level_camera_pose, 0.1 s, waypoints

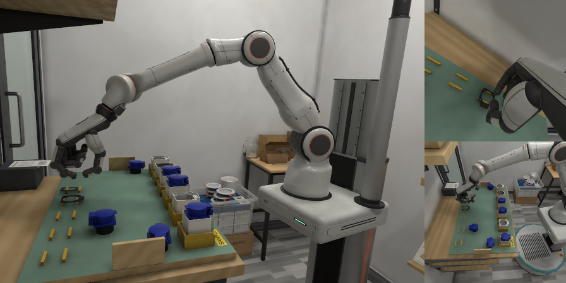R -368 291 819, 4 100 -2, -95 4 -30, 3, tips 25 49 154, 26 85 156, 9 62 105, -14 57 94, -30 55 85. Base. Camera 380, 1 19 98, 100 -5 0
R408573455504600498405504470003t500500500i500500500m500500500r500500500l500500500 B500500500

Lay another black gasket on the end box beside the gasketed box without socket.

R408579455501600500405501467003r500500499
